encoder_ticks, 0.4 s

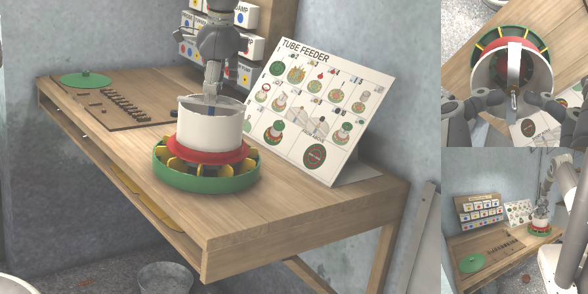R joints -11 41 -20 79 -2 73 -115, 703 2 1026, 1 5 -100, 13 99 5, 28, tips 0 -27 158, 30 116 164, 0 25 161, -30 116 164. Torso joints 802. Camera 703 -1223 1433, 2 92 -40, 100 2 10
1918,2517,1825,2950,2021,2882,737,28,0,-27,158,30,116,164,0,25,161,-30,116,164,802

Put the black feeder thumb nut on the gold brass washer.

1909,2473,1827,2925,1970,2960,720,33,0,-31,158,30,124,157,0,29,161,-30,124,158,802
